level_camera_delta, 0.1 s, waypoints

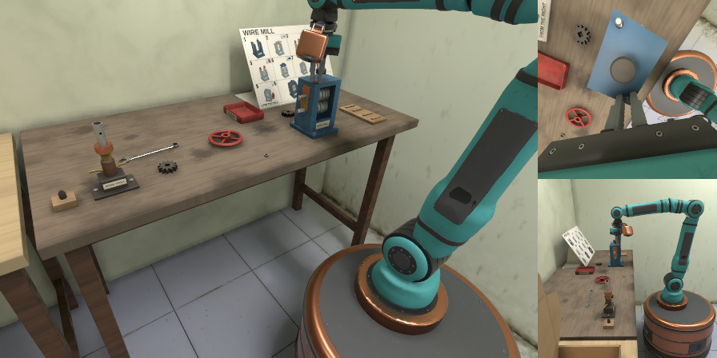R 153 268 957, 0 100 0, 96 0 -26, 12. Base. Camera 1257, 2 55 83, 100 -4 0

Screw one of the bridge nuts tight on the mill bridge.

R499499500501614500488 B500500500
